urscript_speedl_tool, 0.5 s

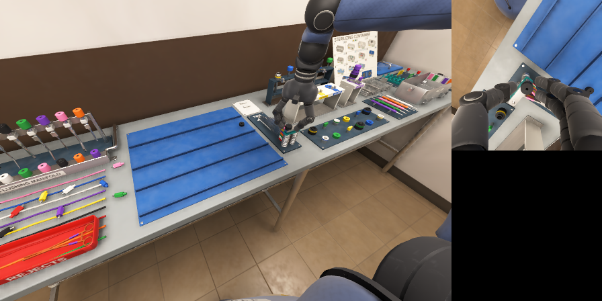R 245 417 569, 0 100 1, -86 0 51, 34, tips 0 -30 176, 15 25 177, -15 28 179. Base. Head -14 44. Camera 538, 0 70 71, 100 0 0

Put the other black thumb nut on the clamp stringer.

speedl(in_tool([-0.001, 0.003, -0.029, 0.00, 0.00, -0.03]), a=5)
rq_move(197)
set_thumb([0.000, 0.002, 0.000])
set_index([0.000, -0.006, 0.001])
set_middle([0.000, -0.002, 0.000])
set_base([0.000, 0.000, 0.000])
set_head([0.00, 0.00])
